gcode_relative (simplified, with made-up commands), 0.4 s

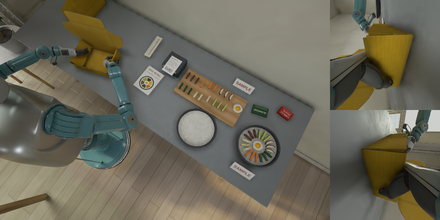R 534 -106 40, 76 1 -65, 2 100 3, 5, tips 12 33 124, 20 53 122, 1 52 126. L 540 136 47, 76 -14 -64, 1 98 -20, 41, tips 16 -29 125, 22 -89 126, 4 -81 126. Base. Camera 63 -655 1066, 24 12 -96, 31 -95 -5

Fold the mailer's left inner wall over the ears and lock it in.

T1 G91 G1 X0.0 Y0.0 Z0.0 A0.0 B0.0 C0.0 S0.0
T2 G91 G1 X-0.2 Y3.9 Z-2.8 A-1.5 B-0.6 C0.0 S28.2
T2 M100 (thumb) 0.5 -10.7 -4.4
T2 M100 (index) -0.9 6.9 -0.1
T2 M100 (middle) -0.3 0.5 -1.2
